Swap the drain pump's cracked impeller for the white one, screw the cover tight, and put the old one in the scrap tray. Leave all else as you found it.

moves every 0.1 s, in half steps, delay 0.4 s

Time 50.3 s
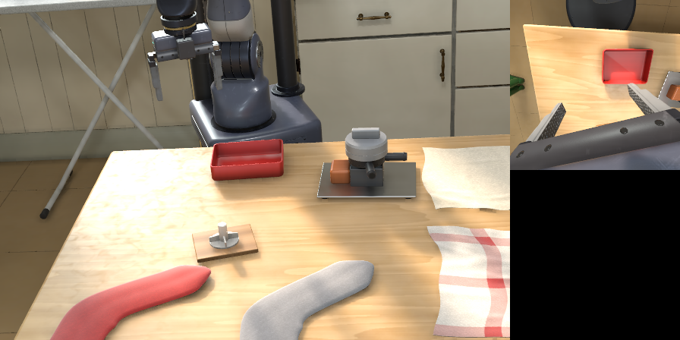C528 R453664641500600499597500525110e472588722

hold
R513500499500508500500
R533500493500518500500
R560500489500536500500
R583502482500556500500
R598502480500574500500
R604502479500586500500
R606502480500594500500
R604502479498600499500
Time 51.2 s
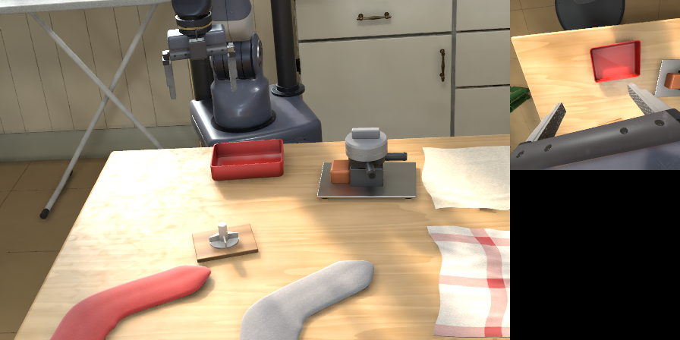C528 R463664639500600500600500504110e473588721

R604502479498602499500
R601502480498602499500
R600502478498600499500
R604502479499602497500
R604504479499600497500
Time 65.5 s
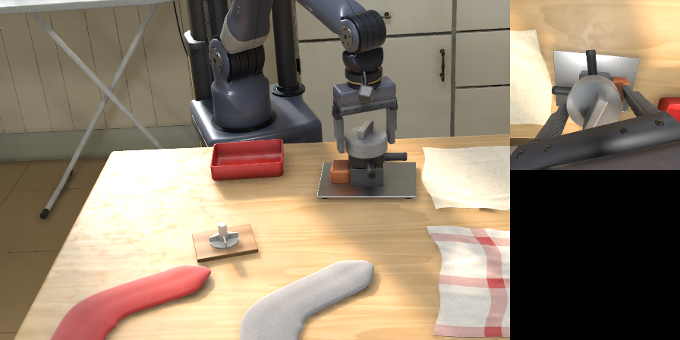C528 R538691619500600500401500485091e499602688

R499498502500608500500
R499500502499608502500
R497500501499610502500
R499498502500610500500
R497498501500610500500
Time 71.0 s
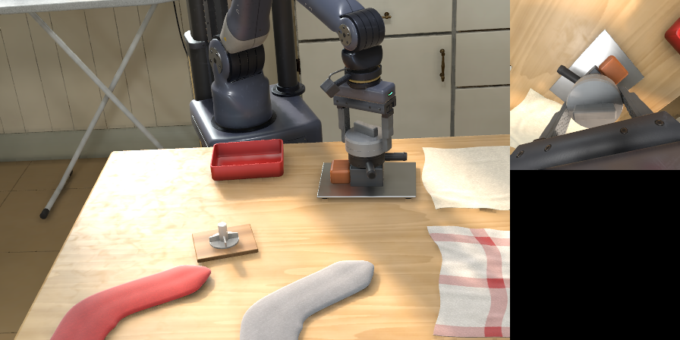C528 R538691619501600499414502551080e499602689

R497496501499484502500
hold
R499500502
R497496501
R497474501
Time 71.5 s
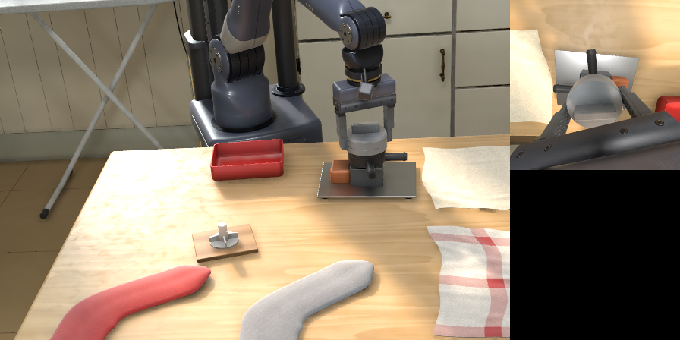C528 R538690619500600500403500476080e499602689

R497454498500502500500
R485450483500506500500
R470456462500510500500
R455474437501516498500
R442490420500520500500
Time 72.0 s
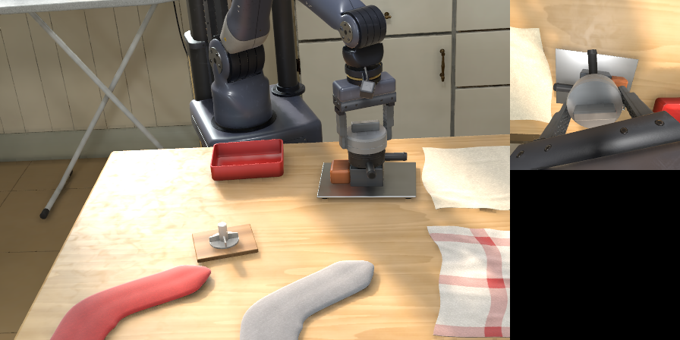C528 R538688619500600500403500475080e499602689

R438500412500524500500
R438506412500524500500
R442526420498524499500
R448546429497524501500
R461572446499522502500
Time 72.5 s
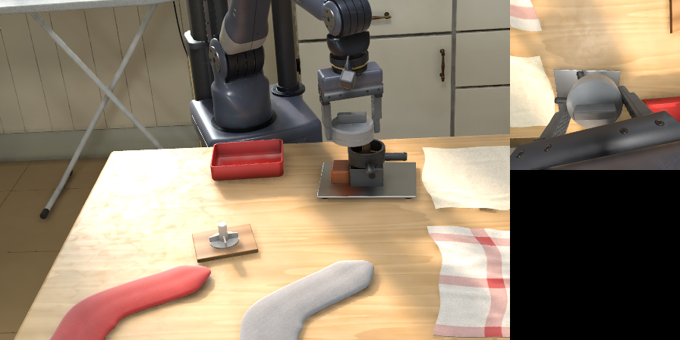C528 R529679606500600500401500486080e496605682

R476590468499518502500
R488592485
R495584497498504499500
R499562502
R501542503498500499518
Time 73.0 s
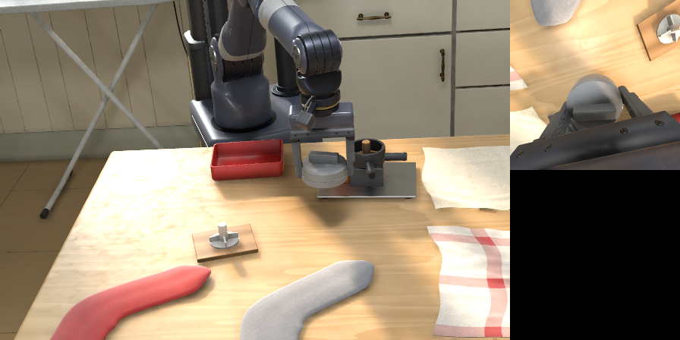C528 R514689585500600501400500509080e493619666

R501518503
R499504502
hold
hold
hold
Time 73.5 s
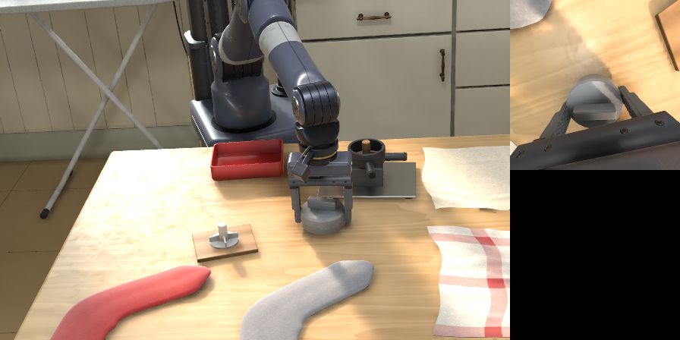C528 R513709583500600500401500514082e493624661

R499476502
R499448502
R501420506500498500500
R505404510
R516402527500494500500
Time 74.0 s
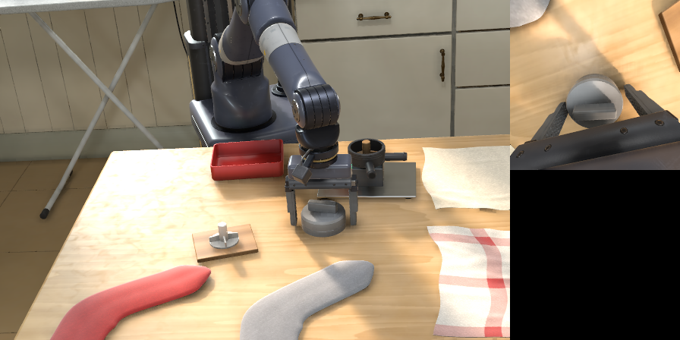C528 R513710583500600500401500514098e493624661

R528412544500492500460
R542438565502490501460
R552464581502490501460
R558482587500490500460
R558492587500490500460
